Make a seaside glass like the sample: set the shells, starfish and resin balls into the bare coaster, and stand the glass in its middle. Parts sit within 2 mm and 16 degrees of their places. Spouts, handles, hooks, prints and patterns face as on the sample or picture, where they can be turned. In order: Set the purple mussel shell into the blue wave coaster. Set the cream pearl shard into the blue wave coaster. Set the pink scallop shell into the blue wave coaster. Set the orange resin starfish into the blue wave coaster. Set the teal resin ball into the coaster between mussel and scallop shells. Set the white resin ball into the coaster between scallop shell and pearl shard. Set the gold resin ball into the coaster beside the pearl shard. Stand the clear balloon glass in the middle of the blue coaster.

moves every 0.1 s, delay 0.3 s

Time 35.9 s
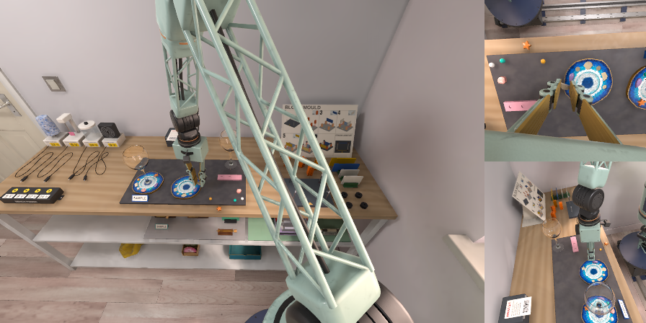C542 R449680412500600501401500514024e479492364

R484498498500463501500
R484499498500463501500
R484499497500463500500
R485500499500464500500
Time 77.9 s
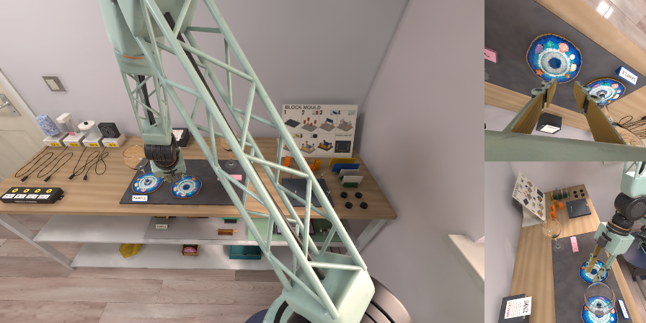C542 R423675416483587545406500465056e464490349

R543469506500507499540
R545471508500507499540
R547473512500508499527
R547476514499508499500
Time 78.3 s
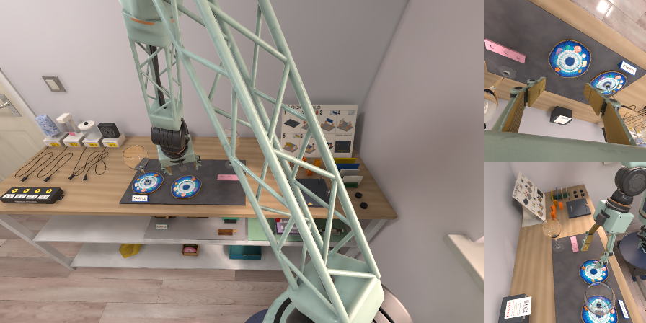C542 R434661415484587546405499470106e478476341

R547478517499509499500
R547480520500509498500
R546482523500508498500
R543484526501508499500
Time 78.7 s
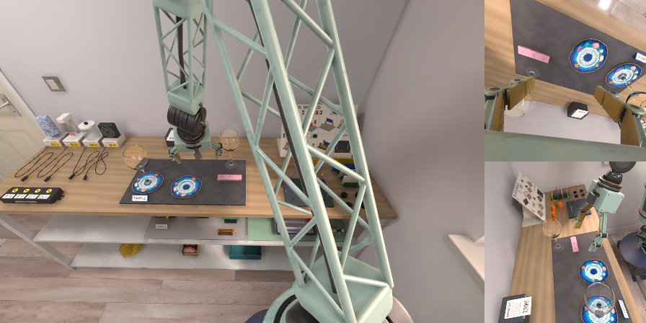C542 R456647419489588547402498481155e493466337

R540487528501508499500
R533490529500507498500
R525493530500506498500
R517497528501505499500
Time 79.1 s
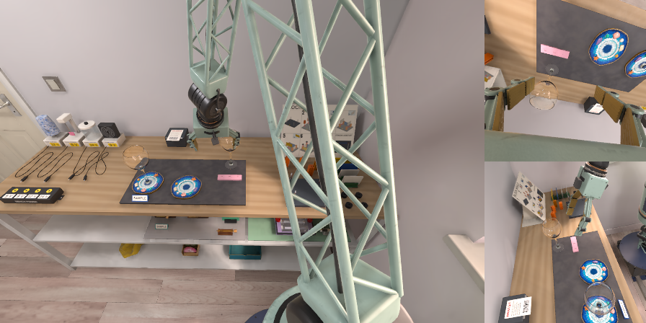C542 R474638429494588547400498492155e506462336

R509499525501503499500
R503499521501502499500
R499499515
R499499509
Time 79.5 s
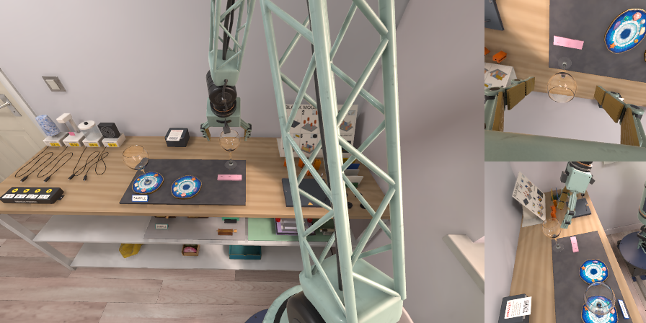C542 R486636440499588547400499500155e511463340

hold
R500499502
R499499501
hold
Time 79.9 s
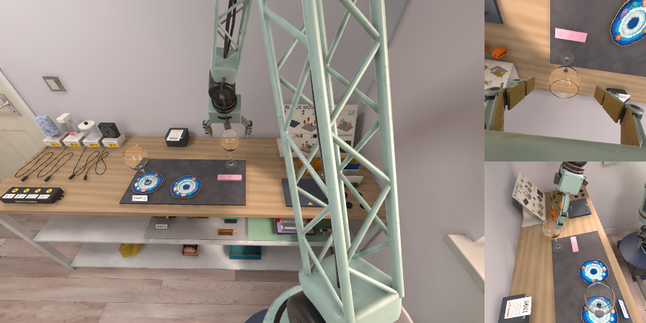C542 R486636447500588547400499501155e511465343

hold
R500505503500504500500
R499512507500507500500
R498521513500509500500
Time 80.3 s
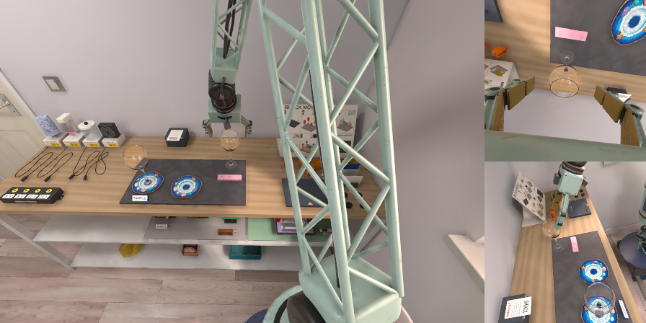C542 R486636447500588548400499501155e511465343

R499525516500509499500
R500527516500506499500
R501524514501504500472
R502516509
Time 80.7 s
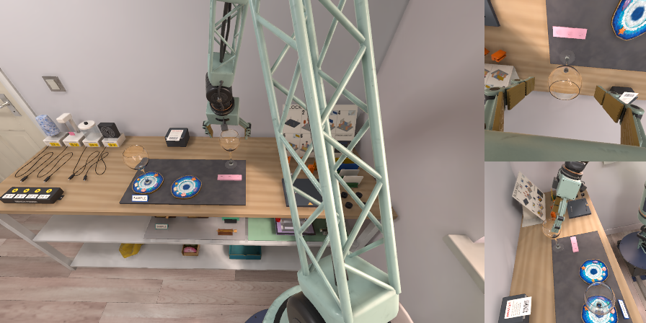C542 R486640450504588547400499510155e508469348

R501509506
R500503503
hold
hold
